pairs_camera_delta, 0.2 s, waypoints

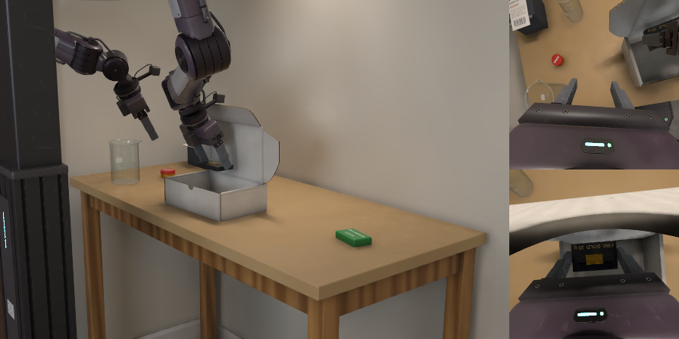R -104 -21 1714, 34 80 49, 67 15 -72, 85. L -286 -107 1788, 36 78 52, 35 40 -85, 64. Base. Camera 450, 0 -98 -21

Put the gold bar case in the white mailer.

R: position x=+0 y=+2 z=+1 grip=-6 | L: position x=+0 y=+0 z=+1 | base forward=+0 left=+0 turn_left=+0.0
